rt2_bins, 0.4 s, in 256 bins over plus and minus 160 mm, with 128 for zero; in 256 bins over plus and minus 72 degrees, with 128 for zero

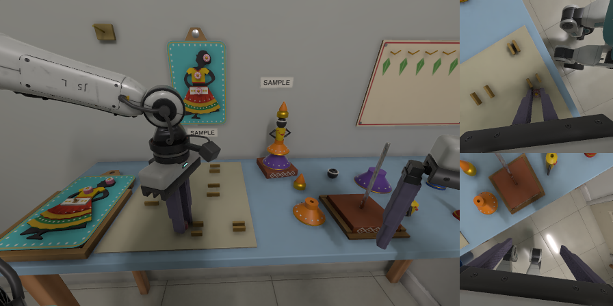R 440 -95 95, 0 0 -100, 0 -100 0, 128. L 323 314 17, 0 0 -100, -95 -31 0, 20. Base. Head 36 26. Camera 144 54 334, 73 53 -44, 59 -81 0

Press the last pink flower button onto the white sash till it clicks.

0 128 128 128 128 128 128 0 128 128 136 128 128 128 255 128 128 128 128 128
